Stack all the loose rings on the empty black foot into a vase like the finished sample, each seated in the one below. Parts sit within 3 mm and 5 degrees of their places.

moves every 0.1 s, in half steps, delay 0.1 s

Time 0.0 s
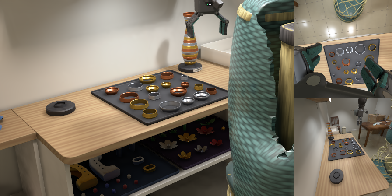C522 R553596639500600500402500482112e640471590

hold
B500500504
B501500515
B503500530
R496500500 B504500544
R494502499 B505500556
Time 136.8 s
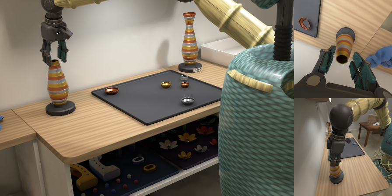C522 R407611644484596522424502436051e531543600

R525484485500500504500
R527494504499502502500
R544498525498504499500e537474519
R567500542500508500500e553462524
R586498553500512500497e564454523
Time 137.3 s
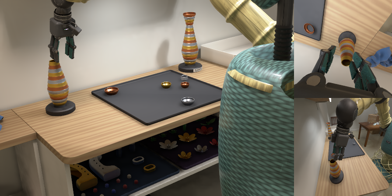C522 R419608646483596522421500438051e543531601

R593496556502516501500e567454518
R592502558502518501500
R592512558500518500500
R591520555500520500500
R591528555503520499500
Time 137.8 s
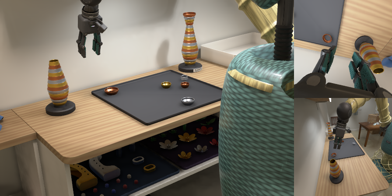C522 R442610660485596525413499450048e557522604

R590530557503522499497e542478509
R589534556503524499497e540482510
R589536556502524501500
R588536554502522501500
R585536550503522499500
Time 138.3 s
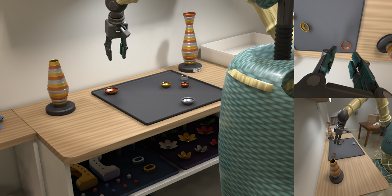C522 R468620676490595530404499471045e571515607

R584538552503524499500
R584540552503524499500e515496507
R586542553503524499500e515500511
R588540554503524499500
R586538553501524498500
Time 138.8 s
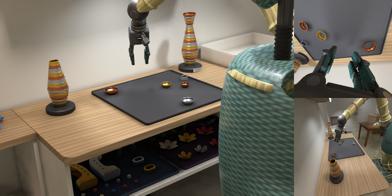C522 R489630689496594533400500491045e575514608

R586538553501522498500
R586540553503520499500e513506519
R588540554502520501500
R586536553500520500500
R588532554501518498500
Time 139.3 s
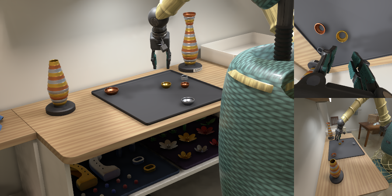C522 R513640704503594534401499511045e579515613

R588532554501516498500
R583530549500514500500e524510533
R572528544500510500500e524510533
R549526532501506498500e511510523
R525524514501504498500
